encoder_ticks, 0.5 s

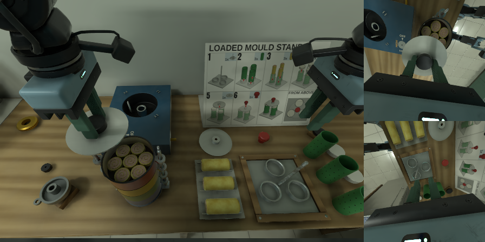R joints 132 59 -87 121 -74 100 -28, 410 -268 1058, -1 -1 -100, 100 2 -1, 22. L joints -21 140 67 122 -60 81 -16, 383 164 1078, 0 3 -100, -100 -3 0, 38. Torso joints 416. Base. Head 0 50. Camera 186 0 1319, 64 0 -77, 0 -100 0
3547,2720,1055,3422,1204,3190,1730,22,1808,3646,2807,3440,1371,2965,1872,38,416,0,0,2048,2048,2618

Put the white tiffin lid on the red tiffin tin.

3545,2721,1054,3423,1203,3188,1730,22,1797,3720,2850,3457,1391,2932,1965,0,418,0,0,2048,2049,2618
